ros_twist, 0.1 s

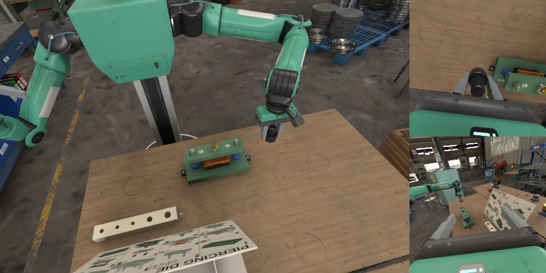R 500 -272 418, 37 91 -16, 93 -38 2, 110. L 528 417 152, -1 1 -100, -3 -100 -1, 41. Base. Camera 963 132 697, -67 9 -74, 21 97 -8

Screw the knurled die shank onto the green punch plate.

right_twist: {linear: {x: 0.000, y: 0.000, z: 0.000}, angular: {x: 0.00, y: 0.00, z: 0.00}}
right_gripper: {position: 0.110}
left_twist: {linear: {x: -0.021, y: -0.216, z: 0.056}, angular: {x: 0.01, y: 0.01, z: -0.14}}
left_gripper: {position: 0.031}
cmd_vel: {linear: {x: 0.000, y: 0.000}, angular: {z: 0.00}}
